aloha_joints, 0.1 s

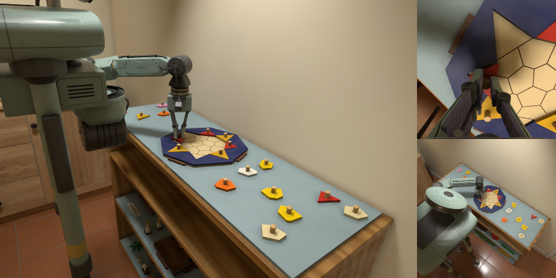R joints -89 102 68 135 -114 -97 -109, 518 99 52, 0 0 -100, 86 -52 0, 11. Torso joints 600. Base. Camera 71 -745 457, 52 75 -41, 84 -55 5
[-1.557, 1.775, 1.193, 2.361, -1.987, -1.685, -1.894, 0.09, 0.600, 0.000, 0.000, 0.000]

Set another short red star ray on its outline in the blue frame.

[-1.564, 1.767, 1.202, 2.372, -1.975, -1.681, -1.894, 0.00, 0.600, 0.000, 0.000, 0.000]
